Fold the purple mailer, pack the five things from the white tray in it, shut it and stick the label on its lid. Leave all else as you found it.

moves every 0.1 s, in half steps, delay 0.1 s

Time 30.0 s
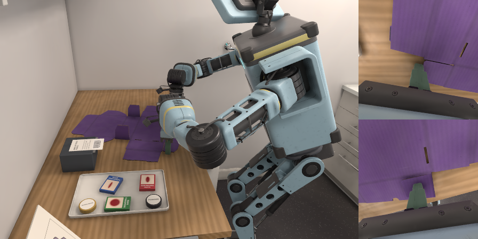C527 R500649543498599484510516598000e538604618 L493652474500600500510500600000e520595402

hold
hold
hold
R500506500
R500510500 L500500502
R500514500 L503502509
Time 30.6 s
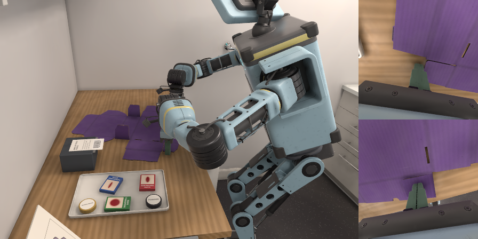C527 R500649542498599485510516598000e538604617 L493652473500600500510500600000e521595402

R500516500 L502502513
R500518500 L501502514500498500500
L501502516
L503504517
hold
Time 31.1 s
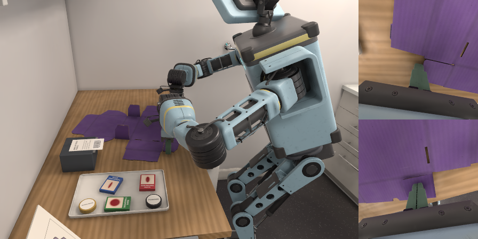C527 R500649542498599485510515598000e538605617 L494652474500600498508502600000e520596404

L501504516
hold
L501502516
L501498514
L501490514508502499500
L502470521519500497500
L501454527533500496500
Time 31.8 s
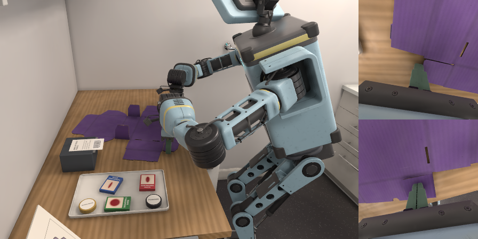C527 R500649543498599485509515598000e538605618 L494651474500600498508502600000e520595404

L503456531545502496500
L502468533554502495500
L503478537558500494500
L505486541552500495500
L504500556521500498500e496512511
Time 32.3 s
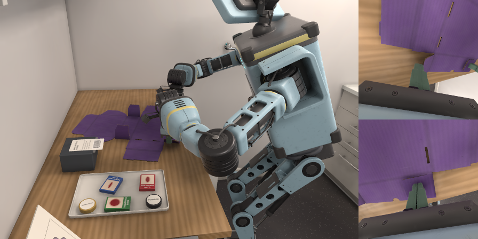C527 R500649543498599485509515598000e538604618 L494640480503593536508463593000e528595393

L506514568490500500500
L502516567467500504500
L504524556455500504500
L502532545463500503500
L502538537477500502500
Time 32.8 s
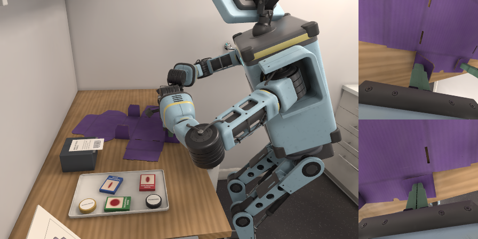C527 R500649543498599485509516598000e538604618 L496643495502596526508474596000e518597408

L500530520489500502500
L501516508
L498510502500500500500
L500510502
hold
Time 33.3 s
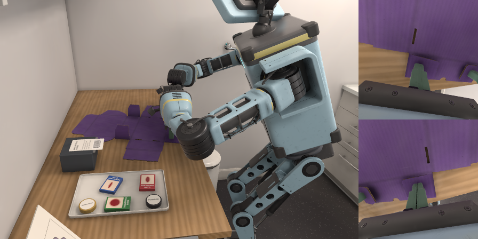C527 R500649543498599485509516598000e538604617 L496649500501599516508484598000e514599418

hold
hold
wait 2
L496502501
hold
hold
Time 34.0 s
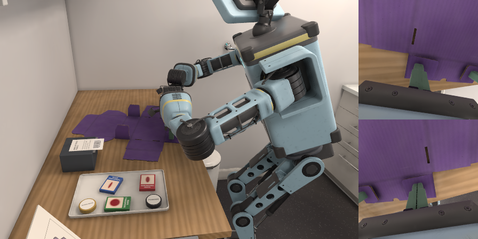C527 R500649543498599485509515598000e538604617 L496650501501599516508484598000e514600418

hold
R501482504502500498500 L497476495496500499500
R500446510507498497500 L497448491494500499500
R497414516506498499500 L498428487494500501500e482458499
R499406516506492501515 L501422484492502501514
R487424518506472503500 L501432482491516503509
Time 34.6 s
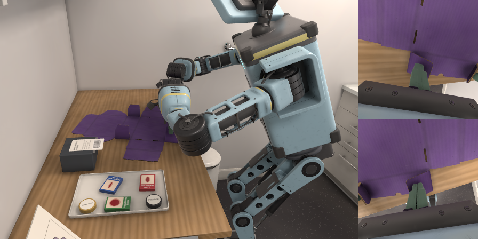C527 R500642544499599488509512599000e535600618 L496642499501599513508487599000e512595418

R469450515503448505530 L500448478493532503521
R459474511499432506500 L497466473493546503500
R456484508497424508520 L497478471491558503521
R456490506496422509500 L499486471493564503500
R455492502496420511520e489478496 L499490473493568503515
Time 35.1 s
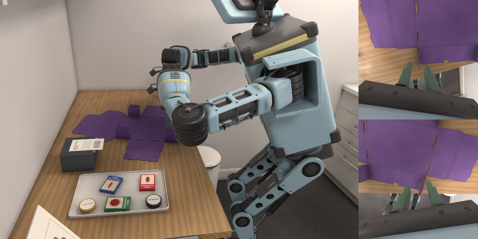C527 R493627548499599489468510594038e531591618 L495628494501600506535494594029e510586416

R453496488494420513500 L500494480495568503500
R454504471491422515516 L501498486495568503515e499484494
R458516442487430516500 L501502496496568501500e498486500
R460526418485436516511 L503506505498570502514
R464538406483444515500 L504510513500568502500
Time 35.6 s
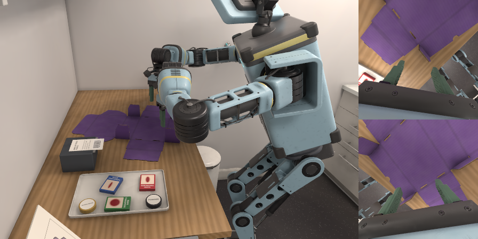C527 R480626542498598480410506543079e527588612 L495626488500600500587500549065e510582414

R470548407485452514500 L505514519500564500510
R479562423490472508500 L504514521500558500500
R490570445495490503500 L505512517500546500500
R497552471 L502508511500528500500
hold
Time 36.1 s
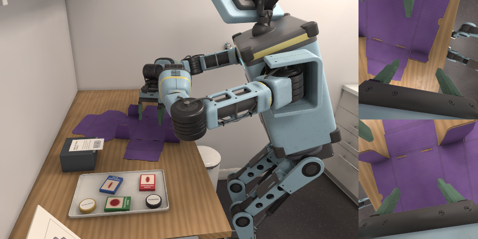C527 R473638522498595470400501509090e522596596 L496628492500600500600500499088e508583417

hold
hold
hold
hold
L502500500
hold
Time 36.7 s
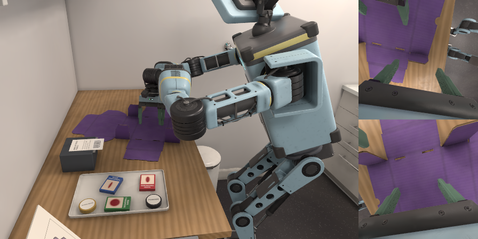C527 R473643520498595470400500509090e523597595 L497629493500600500600500491088e508583418

hold
hold
R495522503
R491540506
R493538503 L500500500
R496522501 L500504500
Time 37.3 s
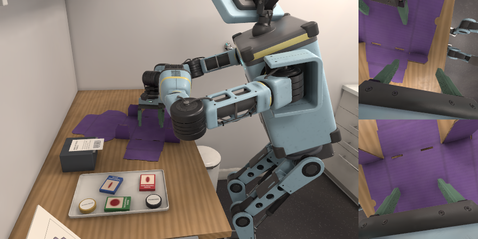C527 R472647521498595470400501509090e523599595 L497629493500600500600500491088e508583418

R500516500 L498526500
R500516500 L496554501
R500520500 L493568503
R502526500 L489562504e503522505
R502528500 L477530504
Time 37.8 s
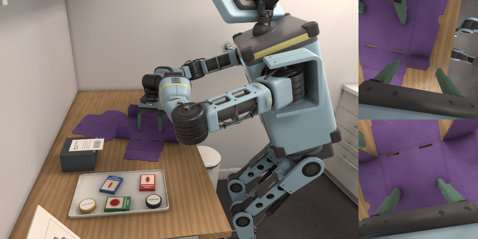C527 R471650521497595469400500509090e524600594 L496636493500600500600500491088e510588418

L465494504
L459470503
L455464502
L447470503
L442478504
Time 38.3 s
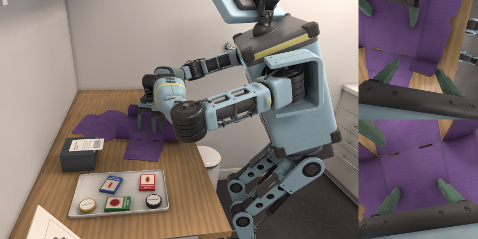C527 R471650521497595469400500509090e524600595 L490638494501600500600499491089e508586420

L440488504499498504500
L438496503
L437506503
L440516504
L451522503
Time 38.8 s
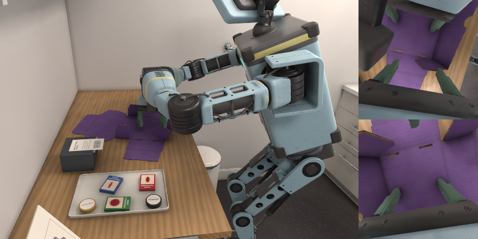C527 R471650521497595469400500509090e524600595 L477633495501600500600499492089e506583426

L465524502
L482518501
L492514499
hold
hold
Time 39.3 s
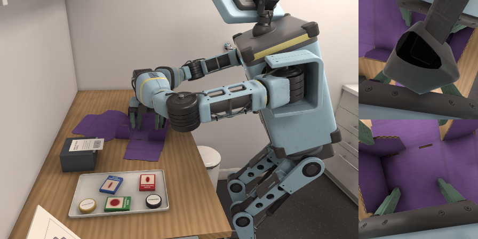C527 R471650521497595469400500509090e524600595 L468636496501600500600499492088e505583429

R500492500502500498488e495488503
R500454498502500498473e491472506
R499414496e486460508
R507398495498500502480e488456510
R537426488492500501500
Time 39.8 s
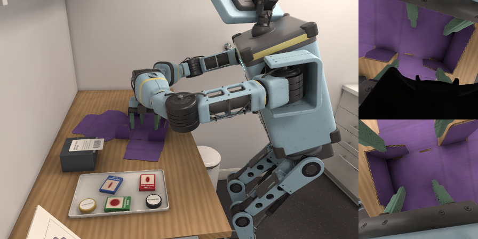C527 R471643520498595470400500509064e522595595 L468636496501600500600499492088e505583429

R566458481488498500489
R583494478486498499500
R577510477484500501492
R550536485
R519556493496500499494
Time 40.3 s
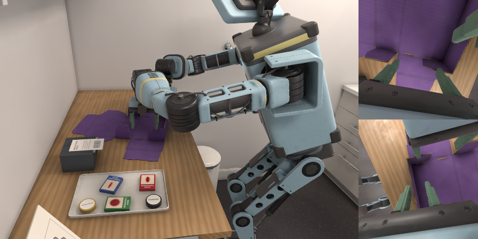C527 R488631516496591460400500509031e526597603 L468636496501600500600499492088e505583429

R505564497
R500558500
R500536500
hold
hold
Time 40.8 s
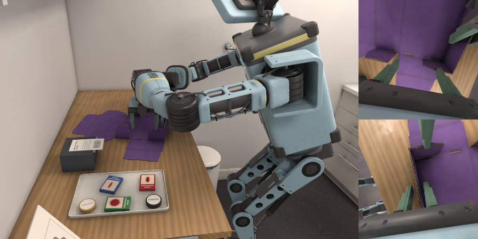C527 R490644515496591458400500509025e530605604 L468636496501600500600499492088e505583429

R500500500500500500475
hold
hold
hold
R500502500
